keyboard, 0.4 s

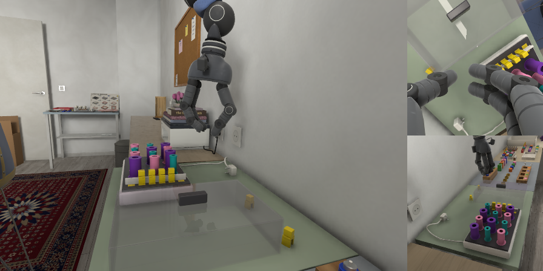R -3 80 549, -13 99 -6, -93 -10 35, 17, tips 0 -39 175, 15 0 171, -15 0 170. Base. Camera 301, 1 18 98, 100 -4 0

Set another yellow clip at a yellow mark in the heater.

> d32 f19 w3 k3 e16
